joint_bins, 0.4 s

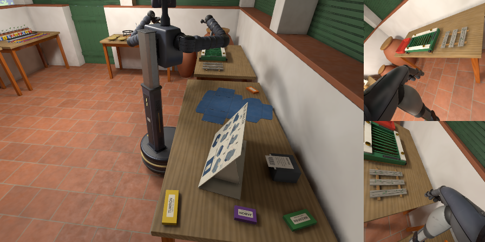R joints 85 10 -67 84 48 -97 63, 611 18 346, 0 0 -100, 100 0 0, 96, tips 15 -12 123, 21 106 124, 4 106 125, -13 107 122, -28 104 102. L joints -26 66 67 120 82 -97 8, 356 497 356, 0 0 -100, -100 0 0, 96, tips 15 12 123, 21 -106 124, 4 -106 125, -13 -107 122, -28 -104 102. Torso joints 748. Base. Camera -846 -1278 780, 52 63 -57, 77 -63 0

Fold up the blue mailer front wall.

128 128 128 128 128 128 128 255 128 128 128 128 128 128 128 128 128 128 128 128 128 128 128 128 128 128 128 128 128 128 255 128 128 128 128 128 128 128 128 128 128 128 128 128 128 128 128 128 128 75
